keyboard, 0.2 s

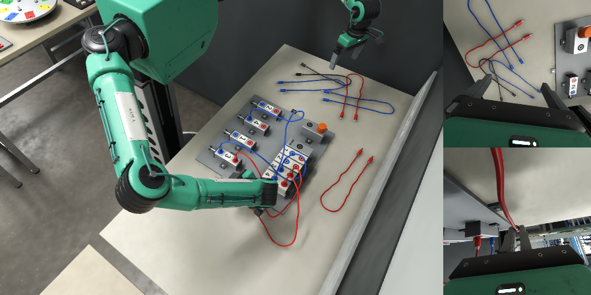R -2 907 484, -60 61 51, -64 0 -77, 12. L 473 747 929, -1 100 0, -86 -1 -51, 110. Base. Camera 956, 0 82 57, 100 1 0

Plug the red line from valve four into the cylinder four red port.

R> d7 r42 w14 k4 e2 l5 x12 L> a1
